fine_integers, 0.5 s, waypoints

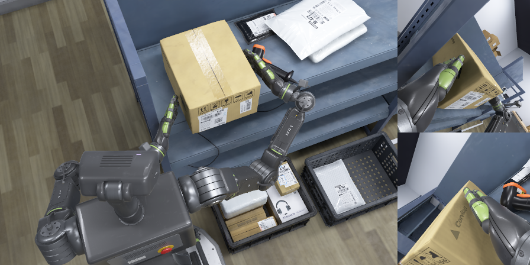R 371 -478 1068, 24 97 2, 96 -25 12, 29, tips 55 104 74, 26 143 97, 4 154 102, -18 145 98, -40 123 85. L 289 -259 1056, -2 -100 -3, -100 2 -2, 30, tips 56 -104 74, 27 -144 97, 4 -154 102, -17 -142 101, -39 -121 88. Camera -346 -106 2211, 45 -12 -89, -35 -94 -5
37101,-47768,106762,-13225,-11679,-14903,2950,5530,10407,7432,2650,14341,9669,444,15373,10188,-1798,14460,9794,-4008,12270,8469,28881,-25864,105594,12043,-12491,11931,2981,5592,-10375,7444,2683,-14361,9717,430,-15351,10210,-1699,-14215,10112,-3915,-12100,8780

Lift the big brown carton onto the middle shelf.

37159,-47510,106676,-13225,-11665,-14910,2885,5558,10388,7400,2641,14338,9674,416,15285,10194,-1791,14475,9777,-4004,12273,8464,32343,-27444,105588,12674,-12308,13620,2977,5591,-10380,7437,2687,-14357,9721,457,-15340,10201,-1725,-14491,9710,-3971,-12303,8501
